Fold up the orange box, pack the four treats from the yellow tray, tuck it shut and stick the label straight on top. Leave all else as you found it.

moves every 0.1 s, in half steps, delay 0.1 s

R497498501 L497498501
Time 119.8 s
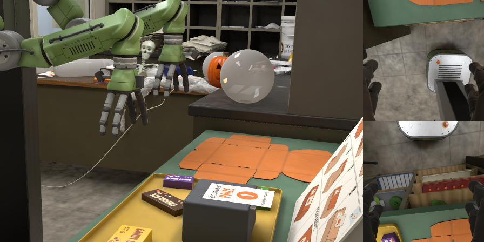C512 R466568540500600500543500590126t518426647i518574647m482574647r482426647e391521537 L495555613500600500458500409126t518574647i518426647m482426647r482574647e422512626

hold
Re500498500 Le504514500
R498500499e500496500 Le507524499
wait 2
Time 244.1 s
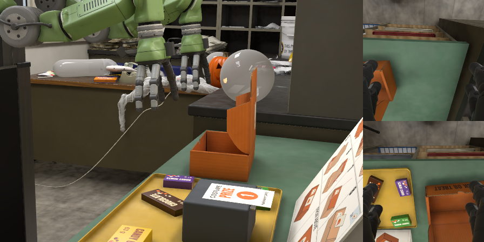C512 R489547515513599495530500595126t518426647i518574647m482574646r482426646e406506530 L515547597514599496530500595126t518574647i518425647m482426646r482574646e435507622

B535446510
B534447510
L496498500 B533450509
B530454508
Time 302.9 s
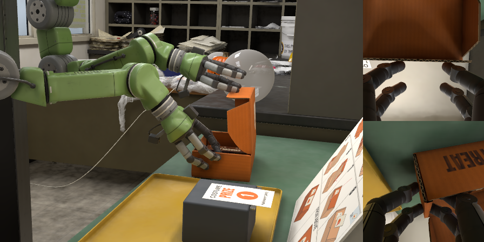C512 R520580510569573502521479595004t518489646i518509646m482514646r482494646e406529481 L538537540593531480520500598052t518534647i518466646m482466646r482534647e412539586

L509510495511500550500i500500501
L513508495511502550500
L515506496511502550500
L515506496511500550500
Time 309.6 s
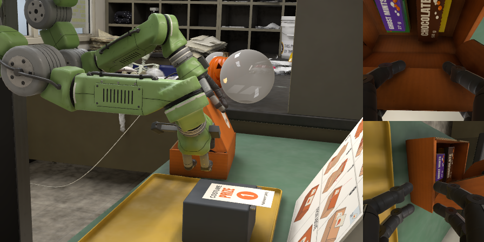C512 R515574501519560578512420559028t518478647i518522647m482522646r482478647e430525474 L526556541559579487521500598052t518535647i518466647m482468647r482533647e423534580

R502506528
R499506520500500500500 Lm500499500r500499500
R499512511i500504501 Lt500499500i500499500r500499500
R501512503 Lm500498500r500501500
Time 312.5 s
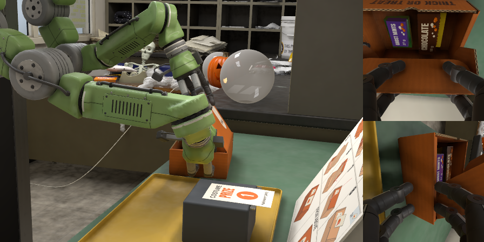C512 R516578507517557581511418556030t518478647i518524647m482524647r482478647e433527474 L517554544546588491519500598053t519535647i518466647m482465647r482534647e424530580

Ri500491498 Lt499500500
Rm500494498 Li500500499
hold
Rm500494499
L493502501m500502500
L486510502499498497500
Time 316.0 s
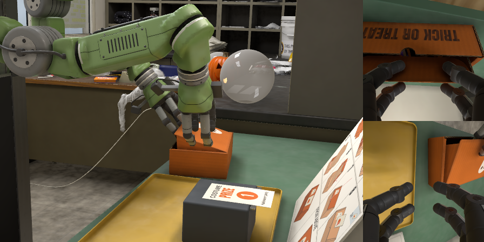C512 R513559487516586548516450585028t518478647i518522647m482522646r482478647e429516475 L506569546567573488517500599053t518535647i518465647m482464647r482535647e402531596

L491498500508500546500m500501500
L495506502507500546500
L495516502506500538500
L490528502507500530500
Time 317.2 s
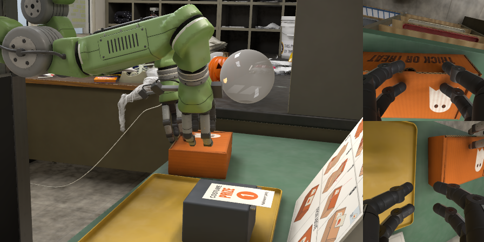C512 R513559487516586548516450585028t518478647i518522647m482522646r482478647e429516475 L502574546521598496517500599053t518534647i518465647m482466647r482534647e421530581

R517498466487470494500t500486500i500514500m500514500r500486500 L512452499499504502500t500495500i500505500m500505500r500495500
R521498457485464495500t500484500i500517500m500517500r500483500 L547456494495518506500t500495500i500505500m500505500r500495500
R522498455485464495500t500483500i500518500m500518500r500482500 L586468493491532509500t500495500i500505500m500505500r500495500
R524498456485464495500t500483500i500518500m500518500r500482500 L606474494488538510500t500495500i500505500m500505500r500495500
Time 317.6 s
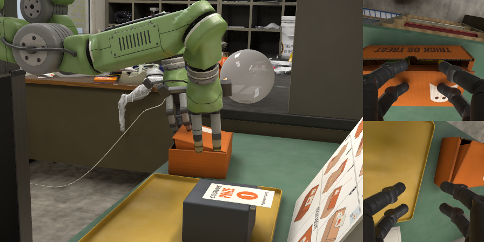C512 R516559481510590543497457590055t518464647i518535647m482535647r482465647e437514473 L507567546518598493523502597042t518529647i518470647m482470647r482529647e427528578

R524498456487464496500t500487500i500514500m500513500r500486500 L602476497487542509500t500495500i500506500m500505500r500495500
R522498455487464496500t500493500 L571480501484544501500t500495500i500505500m500505500r500495500
R519498456487464496500 L534488503479542492500t500495500i500505500m500505500r500495500
R515496456487462496500 L508492506476542486500t500495500i500505500m500505500r500495500
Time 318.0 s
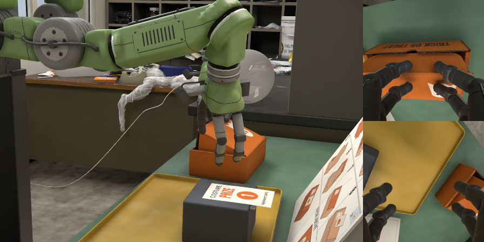C512 R522559470502593536470466589091t518446647i518553647m482553647r482447647e447511469 L527562545508598479552514584029t519521646i518477647m482476647r482523647e450524573

R516496454488462497500m500501500 L498490508475544483500t500495500i500505500m500505500r500495500
R517498452489462499500 L498494508475544483500t500496500i500506500m500505500r500495500
R519498452491462500500 L501496507475544483500t500496500i500506500m500505500r500495500
R517498452491462500500 L501496507475542483500t499496501i500506500m500505500r500495500
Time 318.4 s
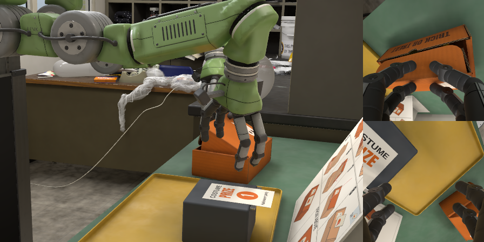C512 R525559460494596528444474579092t518446647i518554647m482554647r482446647e457508465 L528560546508591459578520559016t519515646i518483647m482482647r482517647e450526576

R515498452491462500500 L501496507476542486500t499496501i500506500m500505500r500495500
R512496453493462501500 L501494507476544486500t500496501i500506500m500506500r500495500
R510494452494462504500e537474483 L499494506474544485500t500495500i500506500m500506500r500495500
R510494452494462504500e537466483 L499494506475544483500t500496500i500506500m500506500r500495500
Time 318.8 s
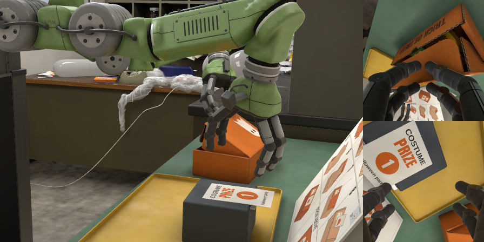C512 R529559449485597520424476560092t518446647i518554647m482554647r482446647e465504461 L529559547501580441595518526002t518508647i518490647m482488647r482511647e453527578

R510492452494462504500 L499496506477544484500m500506500r500494500
R508492453496462505500 L501496507476544486500t500494497i500510495m500508496r500491496
R507492454496464503500 L502494505478540487500t500482490i500526485m500524486r500476486
R502494472497478501500 L500496504487524491500t500473483i500539472m500536474r500464474
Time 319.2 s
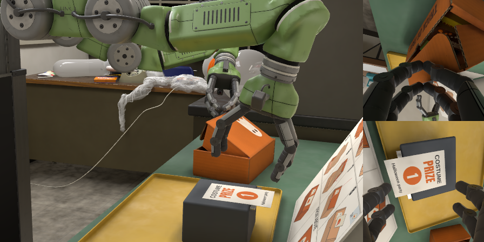C512 R531557438476597511410474536092t518446647i518554647m482554647r482446647e473498457 L529557548487568428599508490000t519505647i518493648m482494647r482507647e461524581

Lt500471481i500541469m500539471r500462471
hold
R496498503498500499500 L496498500500500500500m500537472
R497498501 Lm500537472
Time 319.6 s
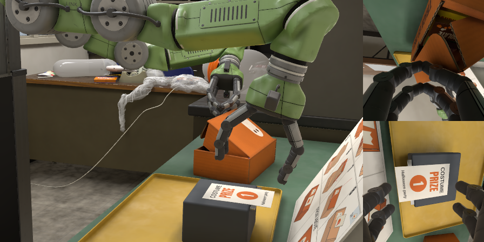C512 R532557434475596508407474527092t518446647i518554647m482554647r482446647e475497456 L529557548482564426598503479000t519503646i518494647m482496645r482505645e464523582

Lt500479486i500534477m500530479r500469479
L496500500t500483489i500529482m500525484r500475484
L473496500503500499500t500497495i500514491m500510492r500489492
L451494500507502495500t500523501i500484500m500481501r500519501
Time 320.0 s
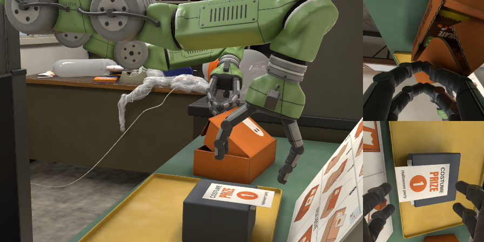C512 R532557434475597507407474527092t518446647i518554647m482554647r482446647e475497456 L529557548482564426598503479000t519503646i518493647m482496646r482505646e464523582

Re503502499 L453492490517506484500t500540501i500461501m500460502r500540502e448494483
L468494475529510472500i500459502m500460502r500540502e451500478
Re503500499 L476496468536512468500t500522499e456518476
L477498469536510468500t500508499i500489499m500489499r500510499
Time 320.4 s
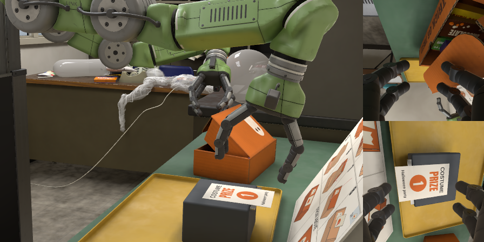C512 R532557434475597507407474527092t518446647i518554647m482554647r482446647e475498456 L520556546488576436597494475058t519538647i518465648m482464648r482536648e452523579

L477496469534510468500t500504500m500497500
L477498469532510467500i500499500
L479502474524506465500t500500501i500501500m500501500r500499500
L484506479512502461500t500499500
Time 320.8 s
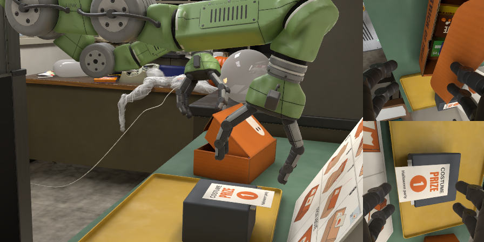C512 R532557434475597507407474527092t518446647i518554647m482554647r482446647e475498456 L516556540506591458591478464076t519546646i518454647m482454647r482546647e442530575

L488508483501496456500
L492510485494494453500t500499500
L491510487490494453500t500499500i500501500m500501500r500499500
L494510486488494452500
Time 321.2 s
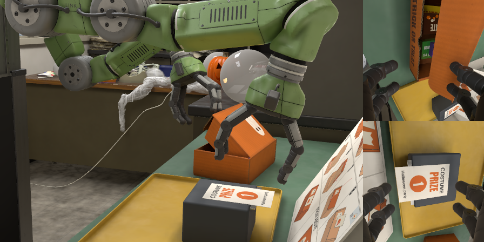C512 R532557434475597507407474527092t518446647i518554647m482554647r482446647e475498456 L514558535535586462580451465074t519545646i518455647m482455647r482545647e426540578

L495512487489494450500
L495512488489492450500
L495514488489492450500
L495512487490494453500
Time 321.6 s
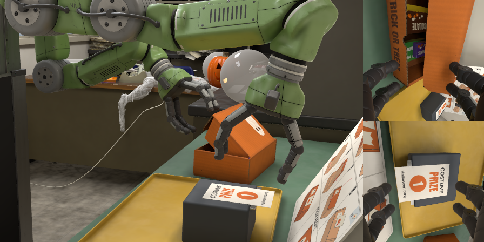C512 R532557434475597507407474527092t518446647i518554647m482554647r482446647e475498456 L514560532565564459558423473073t519544646i518456647m482455647r482544647e406542587

L495508491493498470500
hold
L498502499
hold
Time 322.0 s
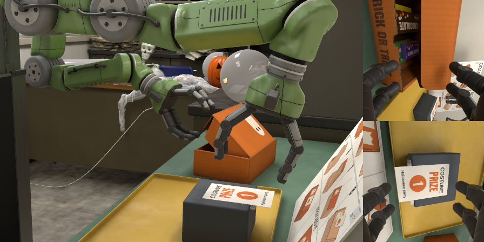C512 R532557434475597507407474527092t518446647i518554647m482554647r482446647e475498456 L514561530578546457540411478073t519544646i518456647m482455647r482544647e399540595

hold
L515486492505498512500e533498483
L530476484510498521500
L531484482508500515500
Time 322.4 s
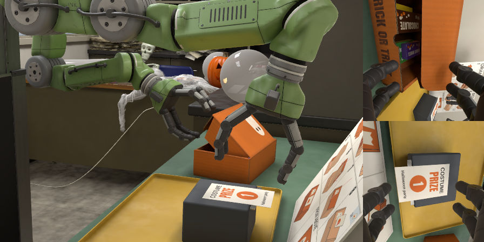C512 R532557434475597507407474527092t518446647i518554647m482554647r482446647e475497456 L515560529577549459543413477073t519544646i518456647m482455647r482544647e401540594

L527498486505500507500
L524500487501500503500
L521500488
L512502495
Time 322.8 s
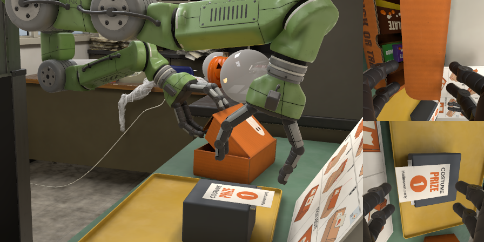C512 R532557434475597507407474527092t518446647i518554647m482554647r482446647e475497456 L522559526573556461549417473073t519544646i518456647m482455647r482544647e411542588

L503500499
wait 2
Lt500497500i500502500m500503500r500497500
Lt500495500i500505500m500505500r500495500
Lt500495500m500505500r500495500
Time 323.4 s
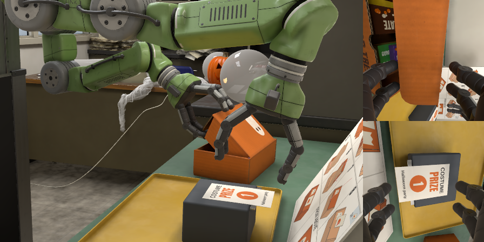C512 R532557434475597507407474527092t518446647i518554647m482554647r482446647e475497456 L524559525573556461549417473072t519544646i518456647m482456647r482544647e413543587

L497500501t500495500i500505500m500505500r500495500
Lt500495500i500505500m500505500r500495500
Lt500495500i500505500m500505500r500495500
Lt500495500i500505500m500505500r500495500
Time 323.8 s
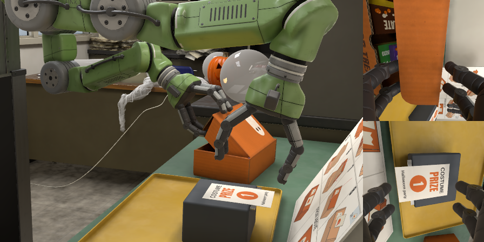C512 R532557434475597507407474527092t518446647i518554647m482554647r482446647e475497456 L524559525573556461549417474059t519537646i518462647m482462647r482538647e413543587

Lt500495500i500505500m500505500r500495500
Lt500495500i500505500m500505500r500495500
Lt500501500i500506500m500505500r500495500
Lt500501500i500506500m500501500r500495500
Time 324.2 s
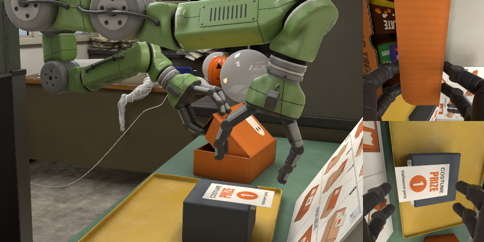C512 R532557434475597507407474527092t518446647i518554647m482554647r482446647e475497456 L524559525573556461549417474049t519532647i518467647m482467647r482532647e413543587

Li500506500r500500499
Lt500496500i500504499m500504499r500496499
Lt500492499i500508498m500510498r500490498
Lt500490498i500512496m500515497r500485497
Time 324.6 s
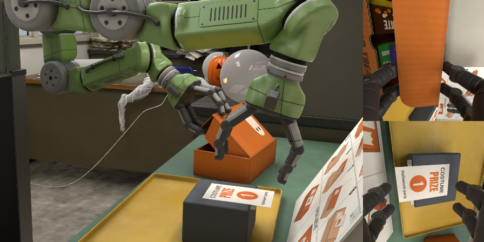C512 R532557434475597507407474527092t518446647i518554647m482554647r482446647e475497456 L524559525573556461549417474044t519532647i518472647m482469647r482531646e413543587

Lm500511497
Lm500508498
Lt500493498i500507499m500506499r500488497
Lm500505499
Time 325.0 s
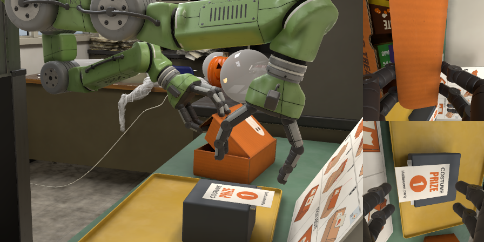C512 R532557434475597507407474527092t518446647i518554647m482554647r482446647e475497456 L524559525573556461549417474035t519528646i518476645m482476645r482528646e413543587

hold
L499500502
hold
L497502501
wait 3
L497496501509500518500
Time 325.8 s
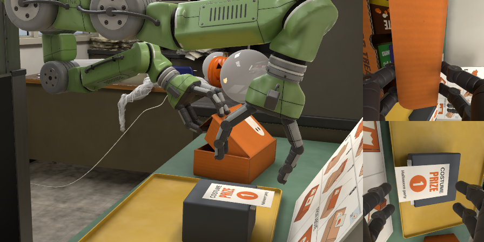C512 R532557434475597507407474527092t518446647i518554647m482554647r482446647e475497456 L524559525573556460549417474035t519528646i518476645m482476645r482528646e413543587

L497490501518500536500
L497486501523500540500
L497486501524500543500
L497486501524500543500
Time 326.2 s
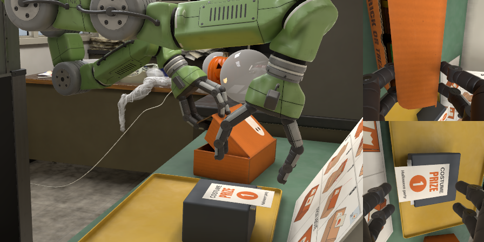C512 R532557434475597507407474527092t518446647i518554647m482554647r482446647e475497456 L523558525558576469567434465037t519529646i518475645m482475645r482529646e423543581

L497486501524500543500
L500486500524500543500
L502486501524502543500
L503486499524502543500
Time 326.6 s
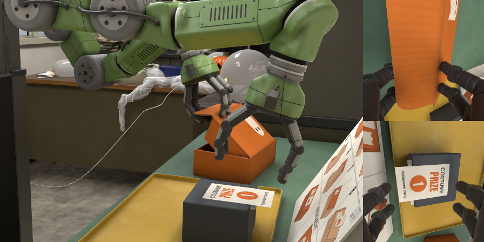C512 R532557434475597507407474527092t518446647i518554647m482554647r482446647e475497456 L522556526531593483582464456038t519530646i518475645m482475645r482529646e442537570

L503486499521500539500
L500490500513500524500r500487496
L499496502
Re503500499 L497500501501500503500t500499500r500492498e504486497
